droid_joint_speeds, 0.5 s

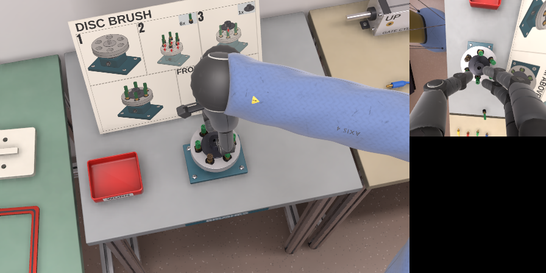R joints 149 33 -122 115 -75 45 161, 620 -168 1048, -1 0 -100, 100 5 -1, 19, tips 0 -22 177, 15 20 178, -15 20 178. Torso joints 419. Base. Camera 161 -58 2098, 40 -7 -92, -18 -98 -1

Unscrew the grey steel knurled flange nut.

[-0.09, 0.01, 0.03, 0.05, 0.05, -0.09, 0.09, 0.88, 0.000, 0.000, 0.000, 0.000, 0.000, 0.000, 0.000, 0.000, 0.000, 0.000, 0.000, 0.000, 0.000]
